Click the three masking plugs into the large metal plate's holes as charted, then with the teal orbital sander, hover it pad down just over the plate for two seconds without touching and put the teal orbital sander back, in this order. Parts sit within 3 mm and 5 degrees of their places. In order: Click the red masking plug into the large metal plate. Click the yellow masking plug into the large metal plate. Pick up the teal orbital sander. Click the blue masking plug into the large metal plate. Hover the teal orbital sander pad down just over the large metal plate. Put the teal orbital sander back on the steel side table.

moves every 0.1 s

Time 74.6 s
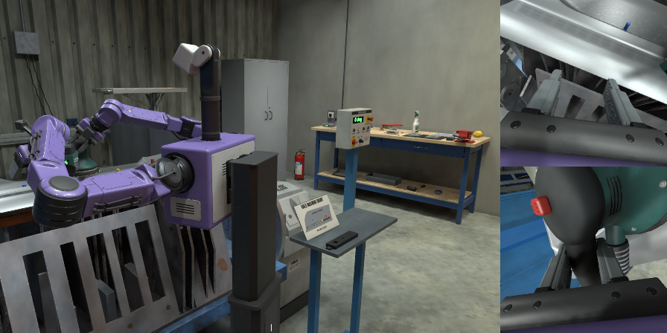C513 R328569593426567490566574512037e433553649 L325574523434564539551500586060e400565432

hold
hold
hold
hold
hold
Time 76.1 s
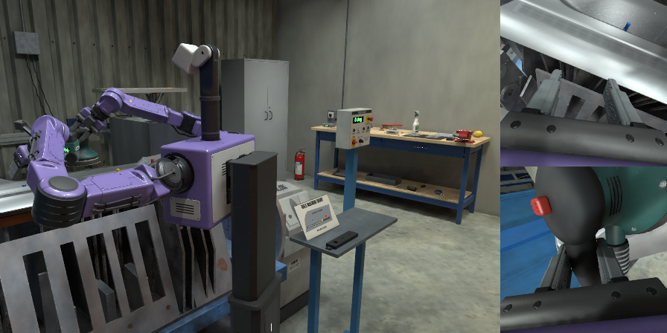C513 R331556595426567491566574512037e435547649 L325574523434564539551500586060e400565432

R549472536499504502500
R555484543499504501500
R557491546500504501500
R558494546499504500500
R558494544500504500500
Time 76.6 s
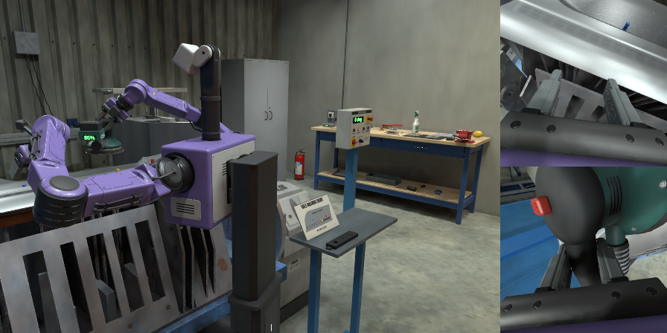C513 R351550612425566494566575508037e452546664 L326574524434564539551500586060e400565432

R558494544499504500500
R558494544500505500500
R558495545499505500500
R558494545499505501500
R558495545499504501500
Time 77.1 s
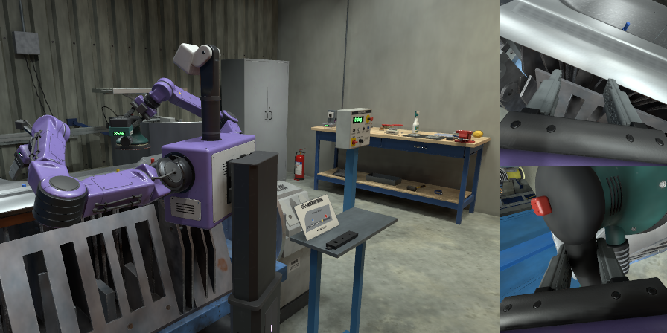C513 R373549630425566498566575504037e475551674 L326574523434564539551500586060e400565432

R558494544500504501500
R558494544500505500500
R558495544500505500500
R558495544499505500500
R555495541499504500500
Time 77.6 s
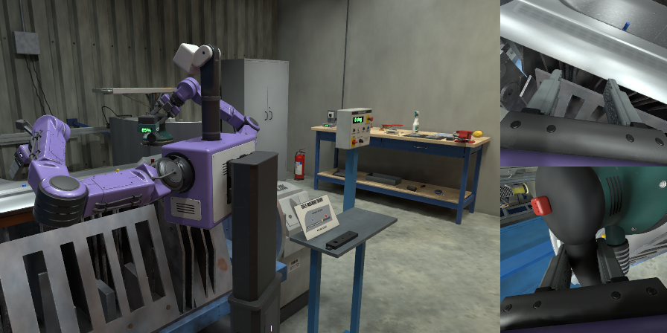C513 R396548648425566502566575501037e500558677 L326573523434564539551500586060e400565432

R540495530
R523496516
hold
hold
R500497497500501501500
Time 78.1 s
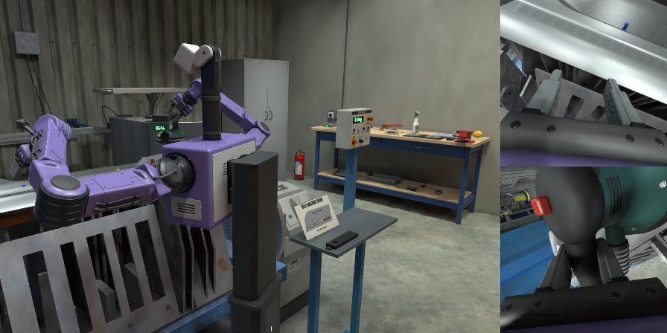C513 R406547656426567503567575499037e510562675 L326573524434564539551500586060e400565432

hold
hold
hold
B499500501
B494500505
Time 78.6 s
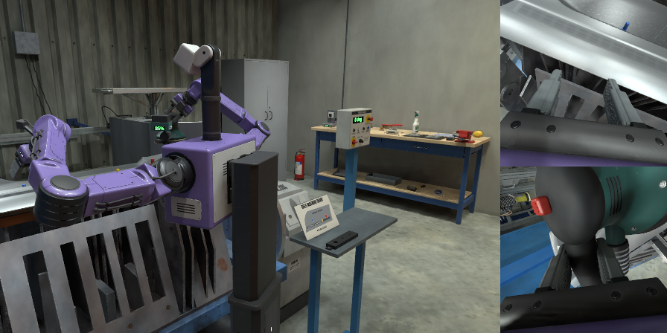C513 R406547656425566504566575499037e510562675 L326573524434564539551500586060e400565432

B488500511
B480500517
R506494496 B474499523
R505494496 B467499529
L504498496 B461499534
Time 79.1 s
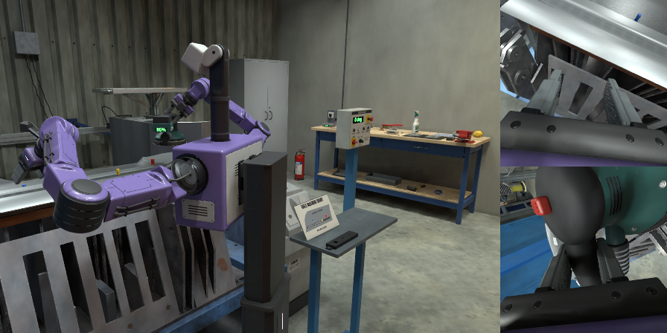C513 R407548648425566500566575502037e510562673 L335574511432564535546500589060e418565422

B455499538
B450498544
B444497549
B439497553
R505495497 B435497555
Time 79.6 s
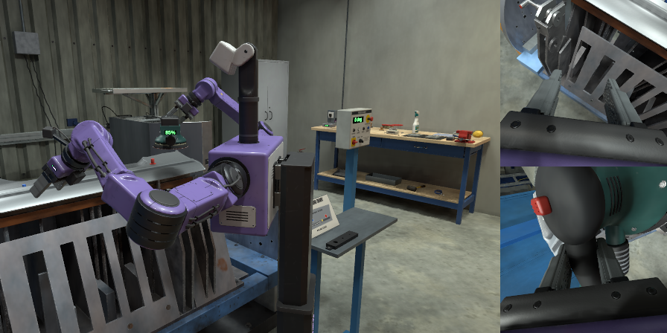C513 R416548624426566487565575514037e514562667 L369574477427564523530500595060e463566405

B432496558
B429496562
L502499499 B427496564
B425495565
B423495568
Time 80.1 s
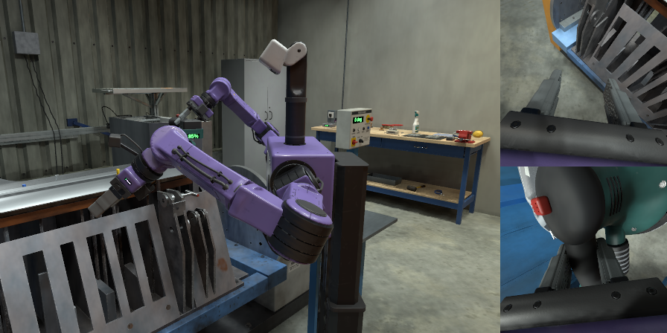C513 R434548596431566471560575528037e520562660 L421574442424564506508500600060e528566393

B422495567
B422495566
B423495567
B424495566
B426495563
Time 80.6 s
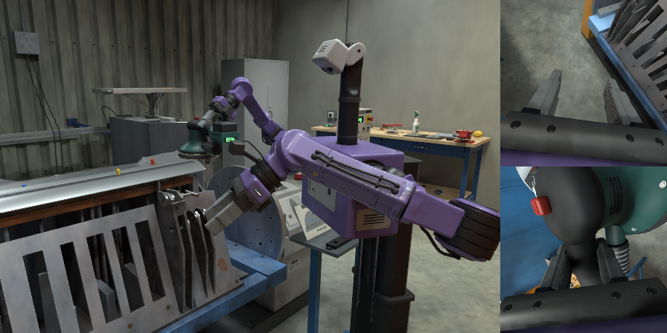C513 R461547572440566455552575541037e528562654 L485573419424564488484500599060e601566397

B428495562
B431496559
B435496555
B439497552
B443497549
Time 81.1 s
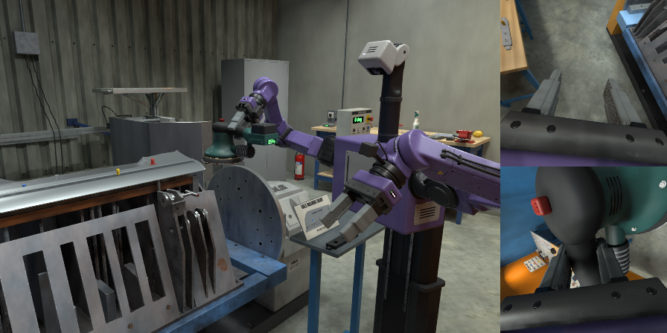C513 R488547556451566444542575551037e537562650 L544573412428564472464500593060e662566415

B448497544
L500500501 B454498540
R501496501 B460498533
L499500500 B466498528
B472499523
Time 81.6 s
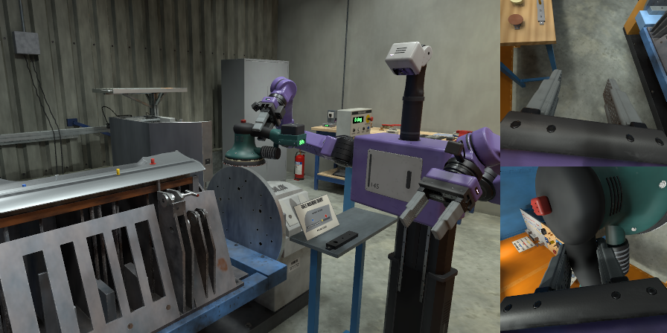C513 R508547549459566437534575557037e542562649 L584573414433564462451500587060e700566433

B479499515
R500497501 L499500500 B486499510
B493499506
B496499500
R500497500 L499501499 B494499493
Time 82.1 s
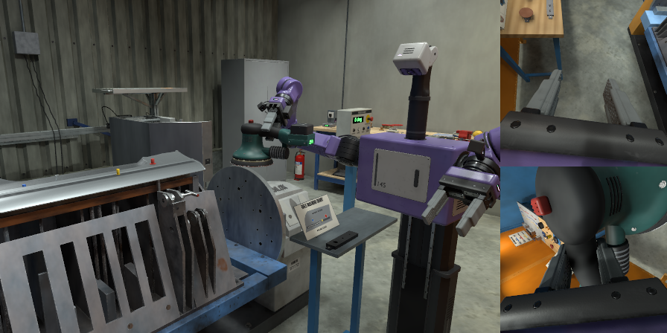C513 R513547549461566436532575558037e545562650 L593573417434564460448500585060e709565439

B489499484
B482500472
R507494506 L504497504 B475500460
R506494506 B469501449
R505494505 B464502439
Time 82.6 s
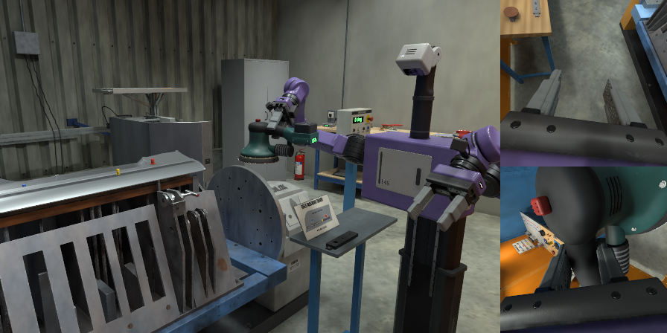C513 R521548566456566440537575555037e562562665 L588574427431564466456500590060e706565440

R503495503 B460502430
L501499501 B455503425
R504495501 B451504419
B447505414
B445505412
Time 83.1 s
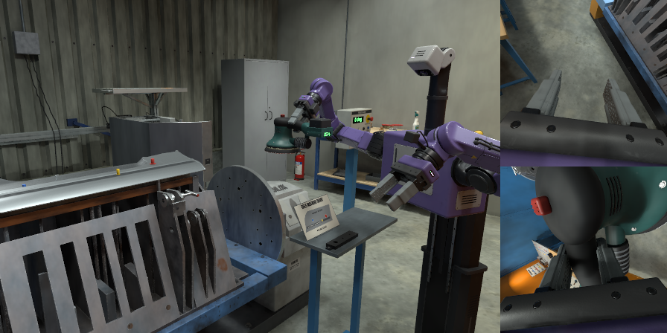C513 R545548610442566452550575544037e610562695 L576574459425565484479500598060e693564441

R506495501 B443506411
B442506410
L502500498 B441506410
B441506412
B442506414
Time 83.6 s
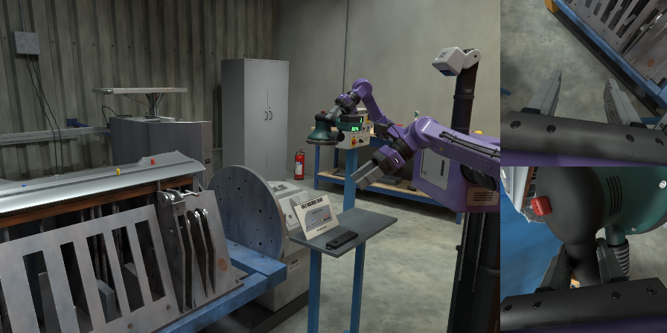C513 R587548651431566470560575528037e680562714 L574573497424564506507500600060e680564448

B444506418
B447505422
B450505428
B453504434
L499501496 B457504440
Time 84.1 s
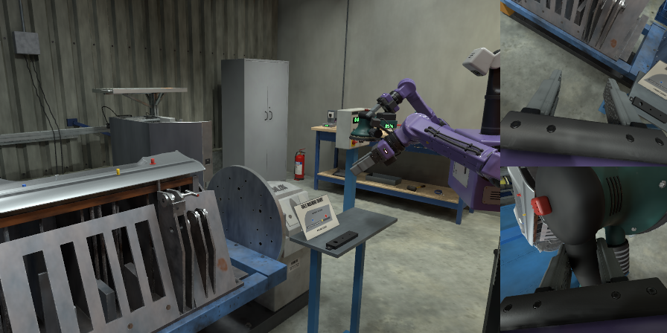C513 R644547680425566493566575508037e744562713 L584573537429564529538500593060e670564456

R500495497 B463503447
L500500497 B468503454
B474503463
R498497498 L499501498 B479502472
L499501497 B486502482
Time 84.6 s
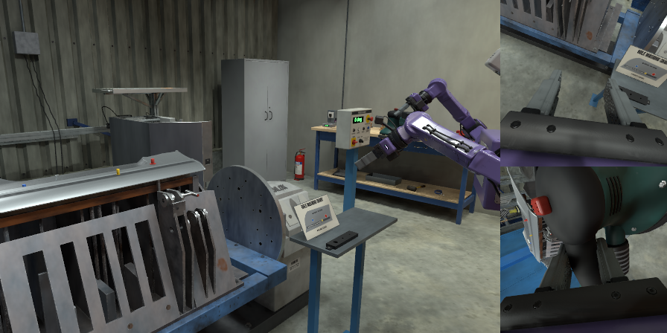C513 R677547687425566505566575497037e781562703 L594573556435564540553500585060e666565463

B492502490
R498496497
hold
L499500499
hold
